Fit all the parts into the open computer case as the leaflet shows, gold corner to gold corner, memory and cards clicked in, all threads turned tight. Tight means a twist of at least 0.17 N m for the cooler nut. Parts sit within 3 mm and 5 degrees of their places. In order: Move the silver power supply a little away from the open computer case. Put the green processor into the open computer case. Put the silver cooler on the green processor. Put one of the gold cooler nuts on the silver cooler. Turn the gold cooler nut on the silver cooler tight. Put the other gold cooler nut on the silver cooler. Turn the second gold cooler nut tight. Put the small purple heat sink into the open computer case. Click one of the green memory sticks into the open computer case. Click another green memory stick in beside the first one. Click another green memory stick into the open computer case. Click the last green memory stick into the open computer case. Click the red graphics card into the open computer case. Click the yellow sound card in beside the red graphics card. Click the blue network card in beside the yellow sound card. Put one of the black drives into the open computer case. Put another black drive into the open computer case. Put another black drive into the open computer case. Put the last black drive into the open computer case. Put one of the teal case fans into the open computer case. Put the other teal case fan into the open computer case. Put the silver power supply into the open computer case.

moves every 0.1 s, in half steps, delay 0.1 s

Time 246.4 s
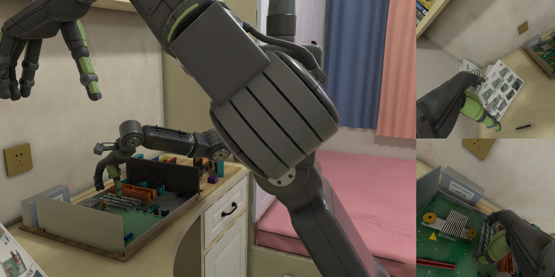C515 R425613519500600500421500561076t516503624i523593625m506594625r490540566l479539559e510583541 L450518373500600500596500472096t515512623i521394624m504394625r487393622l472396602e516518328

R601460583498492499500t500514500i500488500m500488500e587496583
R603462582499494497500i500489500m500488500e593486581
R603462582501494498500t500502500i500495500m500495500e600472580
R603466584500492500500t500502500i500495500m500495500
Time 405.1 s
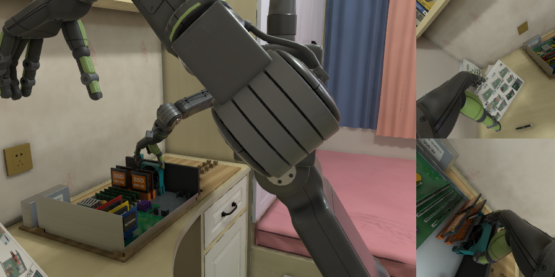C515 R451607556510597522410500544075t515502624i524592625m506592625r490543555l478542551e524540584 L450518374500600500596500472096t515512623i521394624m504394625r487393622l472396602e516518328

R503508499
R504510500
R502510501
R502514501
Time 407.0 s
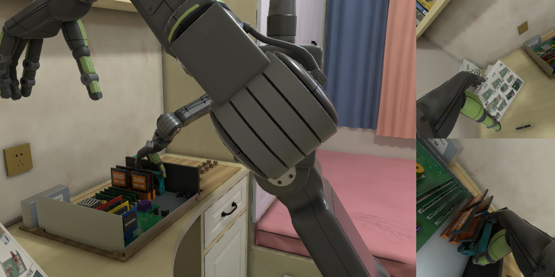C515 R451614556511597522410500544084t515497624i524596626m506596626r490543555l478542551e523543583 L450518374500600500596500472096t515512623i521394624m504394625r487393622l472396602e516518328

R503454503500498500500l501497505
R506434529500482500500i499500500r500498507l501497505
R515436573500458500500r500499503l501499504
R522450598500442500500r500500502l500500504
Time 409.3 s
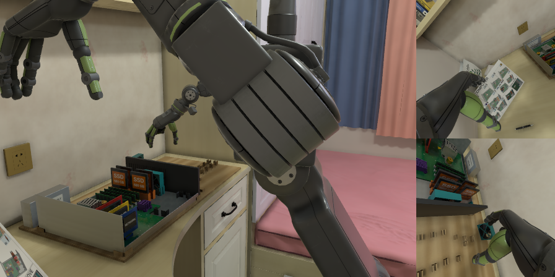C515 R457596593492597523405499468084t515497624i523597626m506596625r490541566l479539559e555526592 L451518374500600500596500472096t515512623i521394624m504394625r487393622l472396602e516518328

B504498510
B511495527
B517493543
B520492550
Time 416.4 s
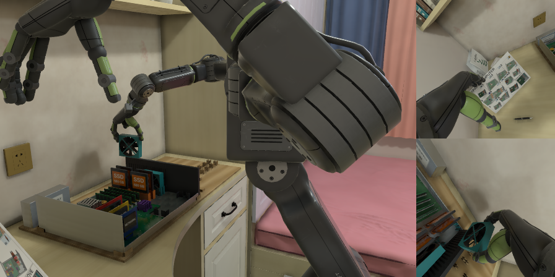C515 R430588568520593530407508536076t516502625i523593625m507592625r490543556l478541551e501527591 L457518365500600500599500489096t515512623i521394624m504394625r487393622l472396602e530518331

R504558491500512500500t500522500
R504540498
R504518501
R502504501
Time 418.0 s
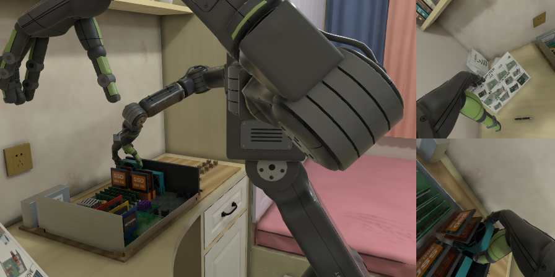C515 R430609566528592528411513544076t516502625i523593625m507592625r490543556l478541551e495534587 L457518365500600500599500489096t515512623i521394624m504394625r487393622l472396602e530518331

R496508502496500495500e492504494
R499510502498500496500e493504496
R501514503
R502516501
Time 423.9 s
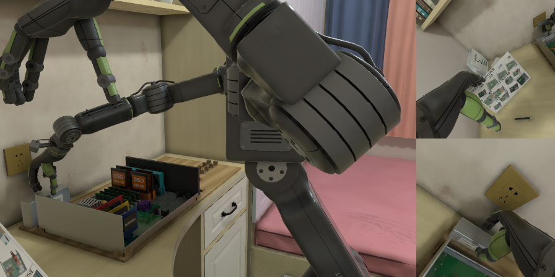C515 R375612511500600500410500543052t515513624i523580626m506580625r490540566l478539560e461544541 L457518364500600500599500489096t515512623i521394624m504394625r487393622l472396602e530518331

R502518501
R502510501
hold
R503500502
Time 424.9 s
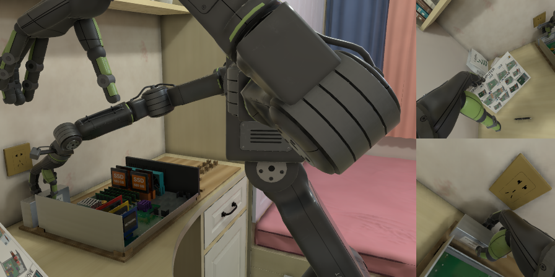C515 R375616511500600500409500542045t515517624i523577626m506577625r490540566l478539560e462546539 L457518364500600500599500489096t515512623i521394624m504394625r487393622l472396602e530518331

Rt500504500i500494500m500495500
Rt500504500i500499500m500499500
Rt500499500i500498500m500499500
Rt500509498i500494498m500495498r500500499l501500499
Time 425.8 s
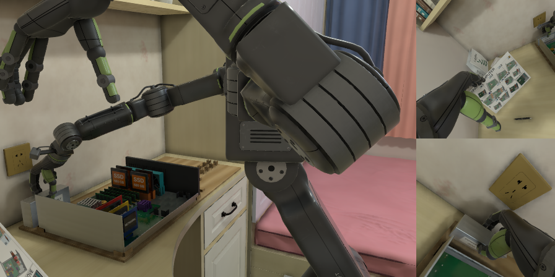C515 R374616511500600500409500543035t515522624i523572625m506572625r490540563l479539556e462546539 L457518364500600500599500489096t515512623i521394624m504394625r487393622l472396602e530518331

R503468502r500500497l500500498
R502440501i499485496r500500497l500500498
R502402501499498502500e494448527
R508376503500494500500r500501497l500501498e495436533
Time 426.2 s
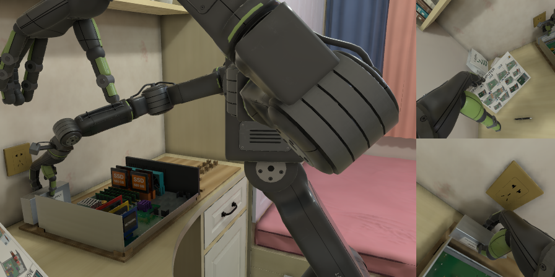C515 R375610511500600500409500542035t515522624i523571626m506572625r490540560l479540554e461544541 L457518365500600500599500489096t515512623i521394624m504394625r487393622l472396602e530518331

R521366505500484500500e507436551
R537376506501470498500e518442563
R559416513501450496500r499501499l500501499e536462582
R575456514501434496500e549484589
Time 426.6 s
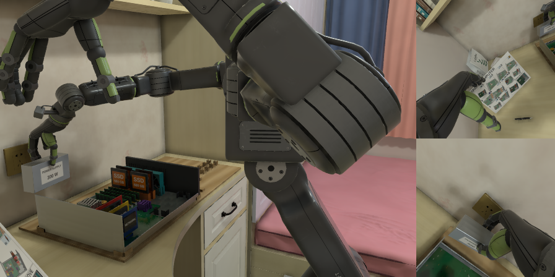C515 R379585512500600500405500531035t515522624i524571626m506572625r490541557l479541552e463531552 L457518364500600500599500489096t515512623i521394624m504394625r487393622l472396602e530518331

R584488516501426496500e555500583
R582496515501424496500r500501499l500501499e555502571
R582506515502424497500e553504560
R583506513502424497500e552504552
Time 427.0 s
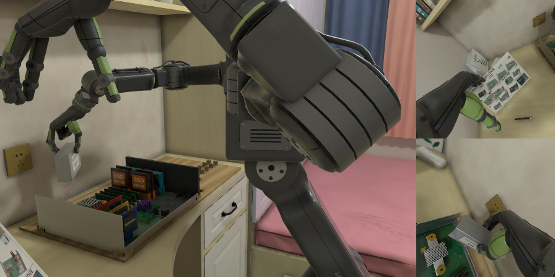C515 R396581515503600503402504478035t515522624i524571626m506572625r490542556l478542551e475529571 L457518365500600500599500489096t515512623i521394624m504394625r487393622l472396602e530518331

R586508512502424497500e549502545
R583506513502424497500e545504538
R583508513502426497500e539510529
R583508513502426497500e533510522
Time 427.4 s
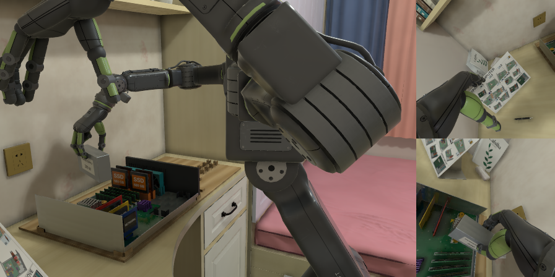C515 R416583518502600507435507424035t515522624i524571626m506572625r490542556l478542551e488531583 L457518365500600500599500489096t515512623i521394624m504394625r487393622l472396602e530518331

R585514514504424498500e531506521
R586516512503424499500e528510516
R586516512503426499500e524506514
R585516514503426499500
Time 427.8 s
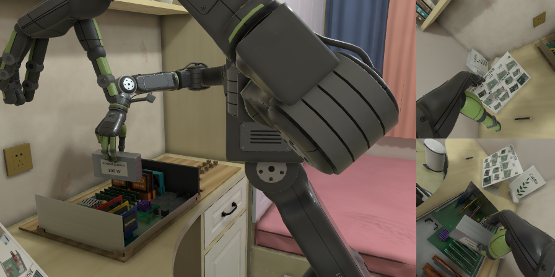C515 R432587521498599510479510403035t515522624i524571626m506572625r490542556l478542551e494532586 L457518365500600500599500489096t515512623i521394624m504394625r487393622l472396602e530518331

R585520514504424501500
R586520512504424501500
R588520513503426499500
R586520515503426499500
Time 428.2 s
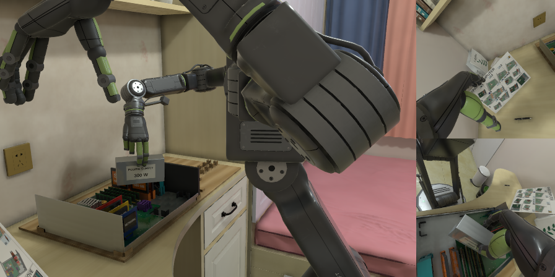C515 R450591524491599510535513407035t515522624i524571626m506572625r490542556l478542551e498534589 L457518365500600500599500489096t515512623i521394624m504394625r487393622l472396602e530518331

R585522514503428502500e514498507
R578522514503432502500
R564526512502444501500
R548534508500458500500
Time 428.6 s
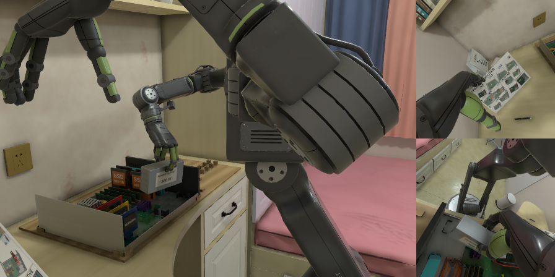C515 R469598527484599505581516444035t515522624i524571626m506572625r490542556l478542551e503535591 L457518365500600500599500489096t515512623i521394624m504394625r487393622l472396602e530518331

R525532505500478500500
R509524501
R502510501
hold
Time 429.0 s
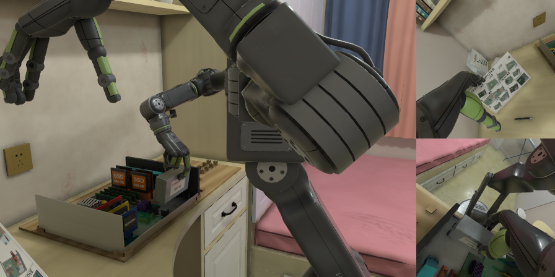C515 R474605528484599502588516456035t515522624i524571626m506572625r490542556l478542551e503537590 L457518365500600500599500489096t515512623i521394624m504394625r487393622l472396602e530518331

hold
R503494499
hold
hold
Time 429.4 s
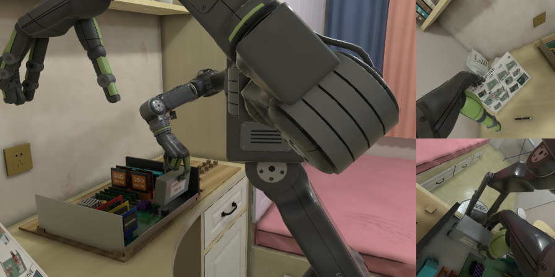C515 R474605528484599502588516455035t515522624i524571626m506572625r490542556l478542551e503537590 L457518365500600500599500489096t515512623i521394624m504394625r487393622l472396602e530518331

hold
R501494498
hold
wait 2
R503502499498498503500
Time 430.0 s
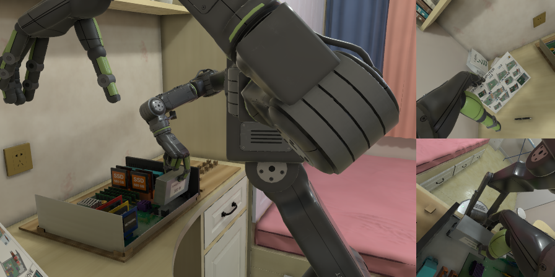C515 R474605528484599502588515455035t515522624i524571626m506572625r490542556l478542551e503537590 L457518365500600500599500489096t515512623i521394624m504394625r487393622l472396602e530518331

R506510499495498504500
R504510501
R503506502
R502502501499500502500
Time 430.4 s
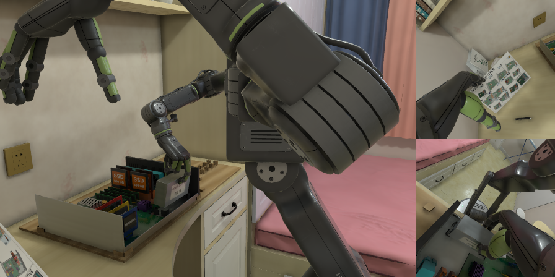C515 R474607527482598500588516456035t515522624i524571626m506572625r490542556l478542551e504538590 L458518365500600500599500489096t515512623i521394624m504394625r487393622l472396602e530518331

R503500502
R505498503
R503498502503500499500
R501498498507502497500
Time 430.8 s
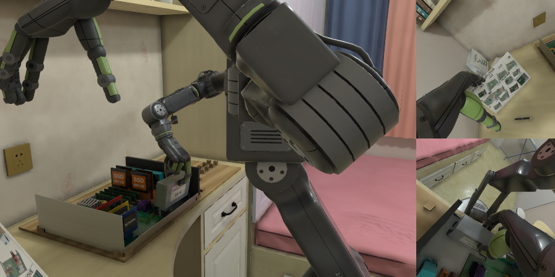C515 R475609528482598500588516456035t515522624i524571626m506572625r490542556l478542551e504538591 L457518365500600500599500489096t515512623i521394624m504394625r487393622l472396602e530518331

R499498494508502496500
R503498492
R506496495
R503494499497500493500
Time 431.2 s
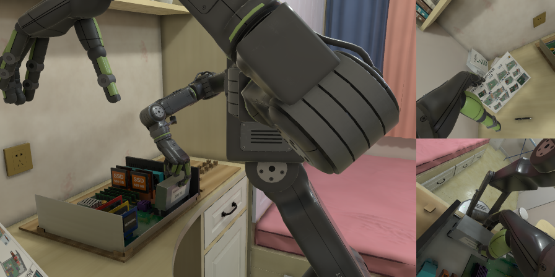C515 R475610527485599504588516456035t515522624i524571626m506572625r490542556l478542551e502540589 L457518365500600500599500489096t515512623i521394624m504394625r487393622l472396602e530518331

R494496505493500486500
R488500507491500482500
R487504505490500483500
R492506504495500489500
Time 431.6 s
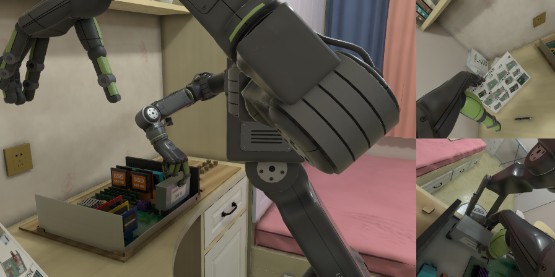C515 R473610528493600500589506455035t515521624i524571626m506572625r490542556l478542551e500541588 L458518365500600500599500489096t515512623i521394624m504394625r487393622l472396602e530518331

R498508503
R499510502500500500500
R502508501
R503502499
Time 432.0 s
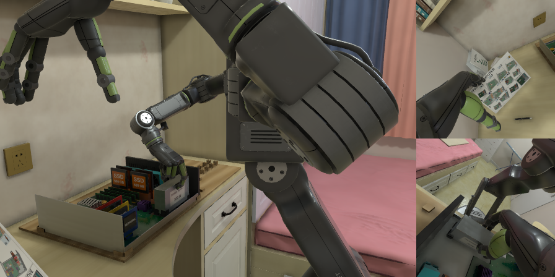C515 R472613528499600498589500455035t515521624i524571626m506572625r490542556l478542551e498543587 L457518365500600500599500489096t515512623i521394624m504394625r487393622l472396602e530518331

hold
R502496501t503526492m500488496r500501500
hold
R502500501t502520495i499489498m500491497
Rt501507499i500496499m500497499r500499500
Rt500499500i500501500m500501500
Rt500497500i500503500m500503500
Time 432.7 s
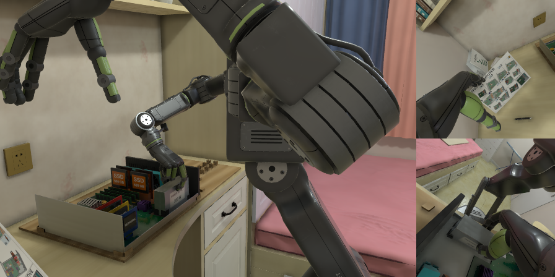C515 R472614528498600498589500455036t515520624i524571626m506572625r490543556l478542551e498543586 L458518365500600500599500489096t515512623i521394624m504394625r487393622l472396602e530518331

Rt500496500i500505500m499505500
Rt500494500i500508500m500508500r500499504l500498503
Ri500505500m500505500l501497505
Rt500498500r500499507l501498506
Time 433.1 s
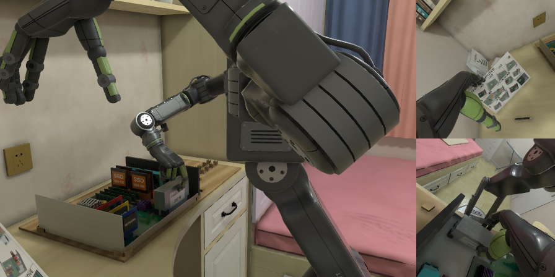C515 R472614528498600498589501455050t515514625i524579626m506579626r490541559l478540553e498543587 L458518365500600500599500489096t515512623i521394624m504394625r487393622l472396602e530518331

R502494501
R502468501t500501500r500499504l500500504
R504442505500508500500r500500502l500500502e513472513
R517446521500536500500r500500502e549464531
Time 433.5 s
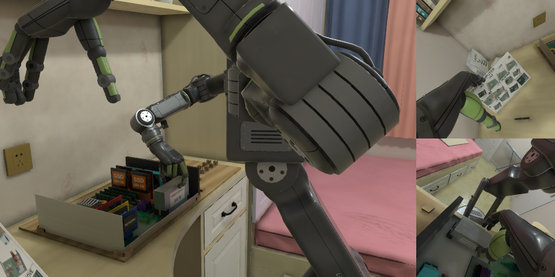C515 R472608529498600498588501453050t515514624i524579626m506580625r490540564l478539559e500540588 L457518365500600500599500489096t515512623i521394624m504394625r487393622l472396602e530518331

R529462536500562500500l501500501e586460544
R536472544498574499500
R537474545498578499500r500500501
R536474544500578500500
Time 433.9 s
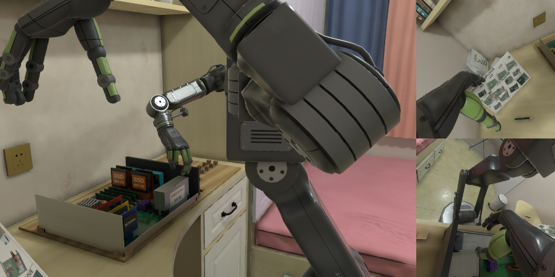C515 R478601536498600499558500419050t515514624i524579626m506580625r490540566l479539559e515533595 L458518365500600500599500489096t515512623i521394624m504394625r487393622l472396602e530518331

R534474542500578500500
R533476544498578499500
R533476544499578497500
R534476542499576497500
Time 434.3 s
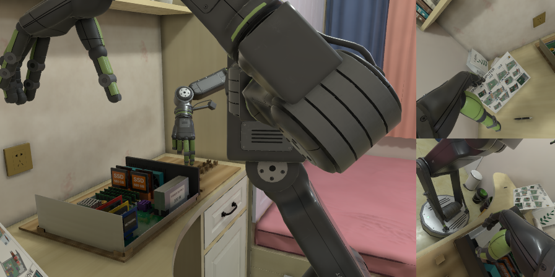C515 R487595547499600500494500400050t515514624i524579626m506580625r490540566l479539560e548519597 L458518365500600500599500489096t515512623i521394624m504394625r487393622l472396602e530518331

R534476542498576499500
R535478545500576500500e607448457
R533478544498576499500e597454450
R531478543498576499500e586452445
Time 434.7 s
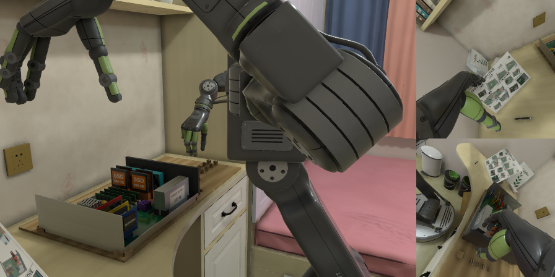C515 R493591555500600500445500416050t515514624i524579626m506580625r490540566l479539560e566510591 L458517365500600500599500489096t515512623i521394624m504394625r487393622l472396602e530518331

R532478541499574497500
R527480535498564499500
R519484530500550500500
R513490521500534500500
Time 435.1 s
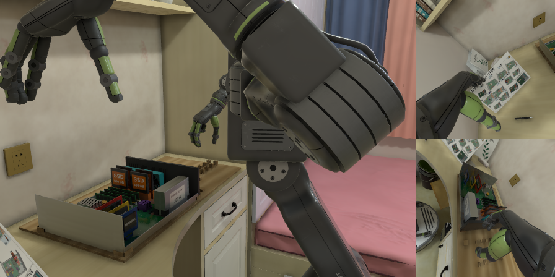C515 R500586563500600499411500455050t515514624i524579626m506580625r490540566l479539560e582500579 L458517365500600500599500489096t515512623i521394624m504394625r487393622l472396602e530518331

R507494512500520500500
R503498507501510498500
hold
hold
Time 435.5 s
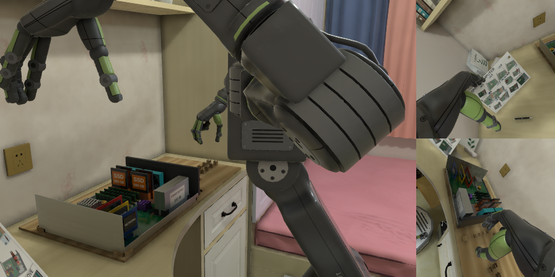C515 R502585566501600499405500468050t515514624i524579626m506580625r490540566l479539560e584494574 L458517365500600500599500489096t515512623i521394624m504394625r487393622l472396602e530518331

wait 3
R496500502
R493502503
hold
hold
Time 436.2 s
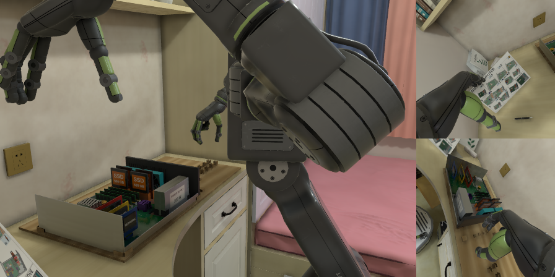C515 R501586566501600500405500468050t515514624i524579626m506580625r490540566l479539560e583494575 L458517365500600500599500489096t515512623i521394624m504394625r487393622l472396602e530518331

hold
hold
hold
hold
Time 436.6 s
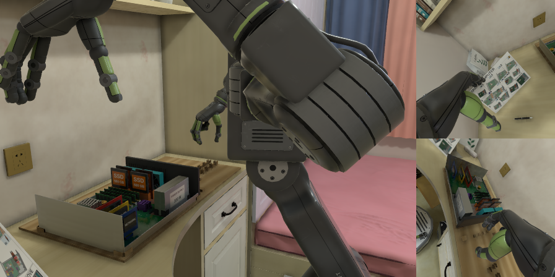C515 R501586566501600500405501468050t515514624i524579626m506580625r490540566l479539560e583494575 L458517365500600500599500489096t515512623i521394624m504394625r487393622l472396602e530518331

hold
hold
hold
hold
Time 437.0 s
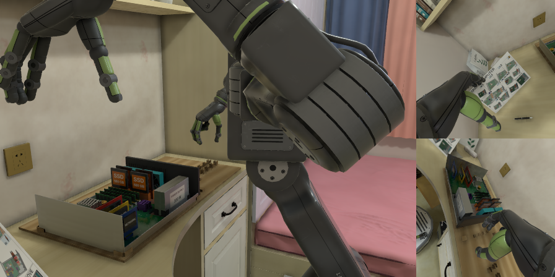C515 R501586566501600500405501468050t515514624i524579626m506580625r490540566l479539560e583494575 L458517365500600500599500489096t515512623i521394624m504394625r487393622l472396602e530518331

done
